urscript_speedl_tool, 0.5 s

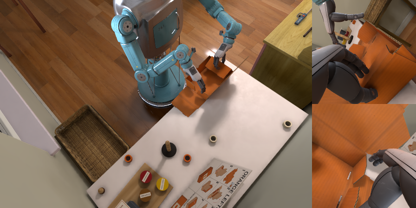R 112 1127 663, 1 100 1, 57 0 -82, 96, tips 16 -30 112, 21 123 113, 4 123 114. L 275 1145 791, 12 94 -32, 71 15 69, 36, tips 15 -21 125, 21 -72 126, 4 -73 125. Base. Camera 2021, -10 90 43, 99 11 0

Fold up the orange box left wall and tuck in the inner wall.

speedl(in_tool([0.000, 0.001, 0.000, 0.00, 0.00, 0.00]), a=5) # right
rq_move(0) # right
set_thumb([0.000, 0.020, 0.011]) # right
set_index([0.000, -0.023, 0.012]) # right
set_middle([0.000, -0.015, 0.008]) # right
speedl(in_tool([-0.001, 0.001, -0.003, 0.00, 0.00, 0.00]), a=5) # left
rq_move(168) # left
set_thumb([0.000, 0.000, 0.000]) # left
set_index([0.002, -0.002, -0.001]) # left
set_middle([0.000, 0.000, 0.000]) # left
set_base([0.000, 0.000, 0.000])
